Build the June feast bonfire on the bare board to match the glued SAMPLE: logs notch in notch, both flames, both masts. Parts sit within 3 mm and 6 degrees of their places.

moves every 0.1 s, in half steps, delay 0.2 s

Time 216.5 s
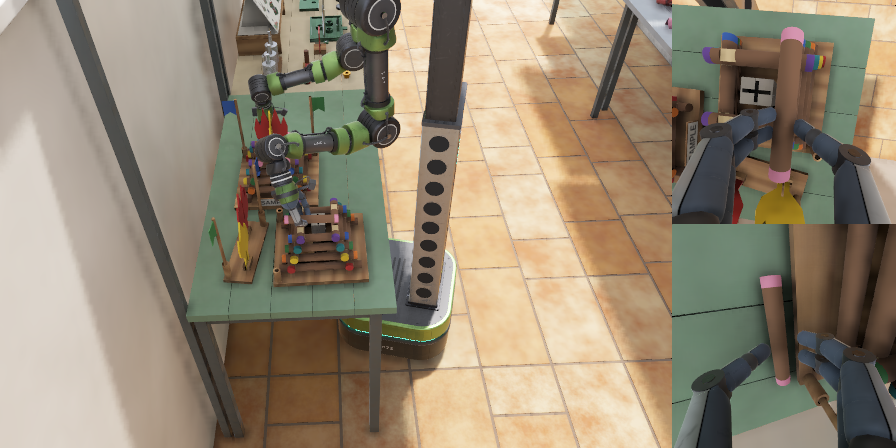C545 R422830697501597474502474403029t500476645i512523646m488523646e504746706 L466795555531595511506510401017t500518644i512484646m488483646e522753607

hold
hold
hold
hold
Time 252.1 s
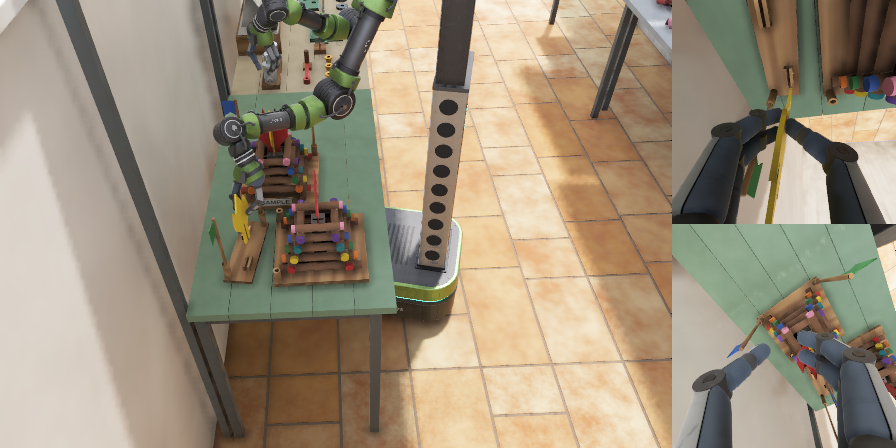C545 R431746685500600500588500453030t500476646i512523646m488523647e506731724 L424786559480594471593509463000t500508644i512492646m488492647e491742629

L591392510499570502500
L600398512499570502500
L604404513500570500500
L607408515500570500500
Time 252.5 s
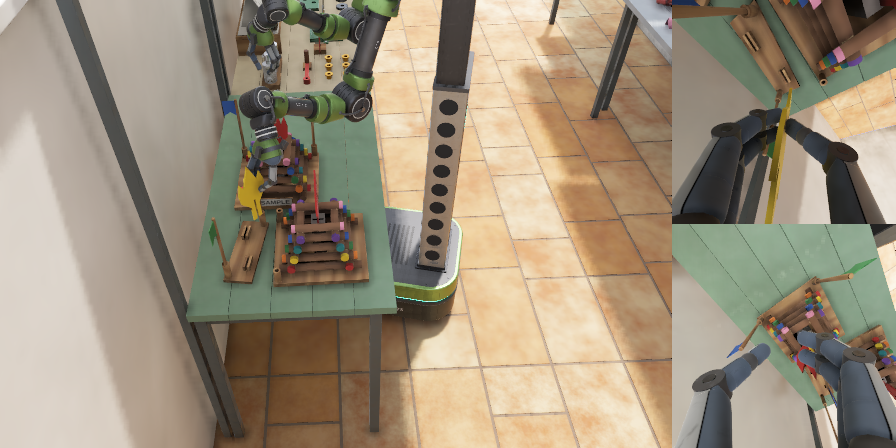C545 R431746685500600500588500453030t500476646i512523646m488523647e506731724 L437766561470594482571510430000t500508644i512492646m488492647e504747633

L607412515500568500500
L610414514500562500500
L610418514500556500500
L607424515500548500500
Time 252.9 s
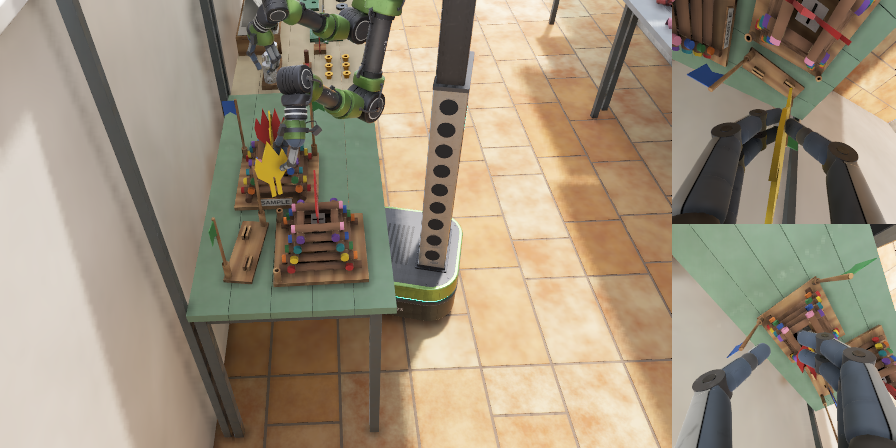C545 R431746685500600500588500453030t500476646i512523646m488523647e506731724 L458748564464593498531510405000t500508644i512492646m488492647e514750633

L600438515501540498500
L581466514501524498500
L561500511501512498500
L534538507
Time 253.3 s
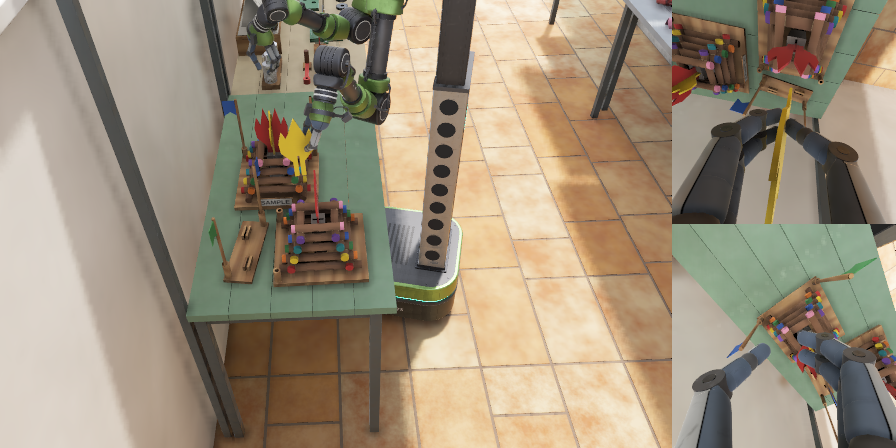C545 R431746685500600500588500453030t500476646i512523646m488523647e506731724 L474736567465593507506510401000t500508644i512492646m488492647e517749629

L517566504
L505570503
L503556502
L503532502
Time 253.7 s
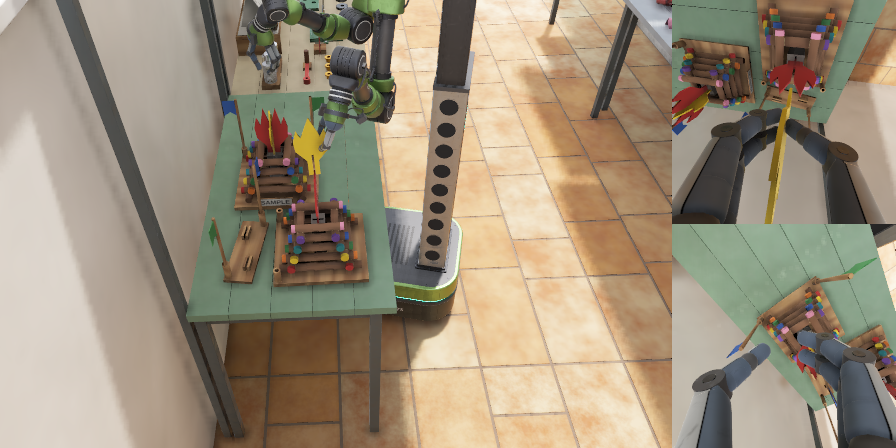C545 R431746685500600500588500453030t500476646i512523646m488523647e506731724 L481742568466594510500511401000t500508644i512492646m488492647e522751636

hold
hold
hold
hold
